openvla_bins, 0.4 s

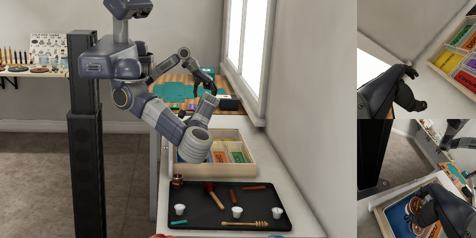R 36 104 1649, -3 95 32, -52 -29 80, 36, tips 15 21 124, 23 72 126, 6 73 125, -10 43 56, -22 42 51. L 131 -119 2023, -2 94 33, -97 -10 22, 70, tips 15 -4 124, 24 -89 126, 6 -89 125, -10 -40 66, -21 -39 60. Base. Camera 1531, 2 -94 -33

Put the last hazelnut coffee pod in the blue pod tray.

128 129 133 128 128 128 58 128 128 128 128 128 128 128 128 128 128 128 128 128 128 128 128 128 128 128 128 128 188 128 128 128 128 128 128 128 128 128 128 128 128 128 128 128 128 128 128
